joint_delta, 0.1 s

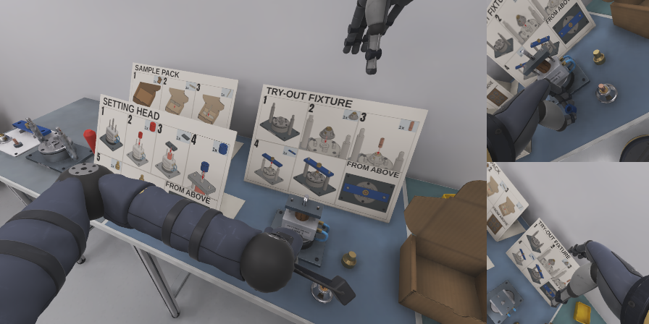R joints 115 34 -74 83 -101 98 -134, 586 -172 411, 0 0 -100, 100 0 0, 96, tips 15 -12 123, 21 106 124, 4 106 125, -13 107 122, -28 104 102. L joints 78 13 -97 123 38 -88 91, 386 -68 34, 0 0 -100, -93 37 0, 14, tips 16 -31 124, 24 -60 125, 6 -60 125, -10 -43 56, -22 -42 51. Torso joints 671. Base. Camera 135 5 533, 77 5 -64, 6 -100 0

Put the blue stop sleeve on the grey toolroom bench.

R500500500500500500501500 L484500485492476510503486t500489497i499505499m500505498r500500500l500500500 B500500500
